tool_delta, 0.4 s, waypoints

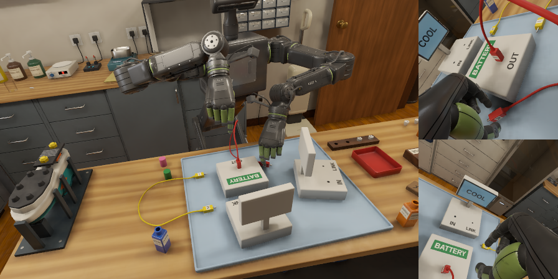R 24 386 618, 5 100 0, -1 0 -100, 17, tips 15 24 124, 15 69 126, 7 43 74, -10 41 65, -21 40 59. L 145 569 682, 0 100 1, 45 0 89, 15, tips 15 -26 124, 15 -68 125, 6 -44 74, -10 -40 66, -22 -39 60. Base. Camera 612, -5 57 82, 100 9 0

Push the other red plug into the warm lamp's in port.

R507497488500495502499t500500500i500500500m500500500r500499500l500499501 L500500502500500500502t500502500i500499500m500500500r500500500l501500499 B499501500
